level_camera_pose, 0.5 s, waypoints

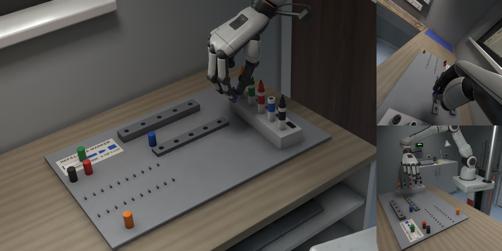R 49 699 1159, -8 100 -2, -92 -8 -39, 5, tips 21 51 176, 33 78 178, 9 77 178, -14 58 90, -30 57 81. Base. Camera 858, -5 56 82, 100 9 0
R512675540492600498408492461005t500500500i500500500m500500500r500500500l500500500 B500500500

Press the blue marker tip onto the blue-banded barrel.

R535672544494600498408494461002t500502500m500499499l500500501 B499499500
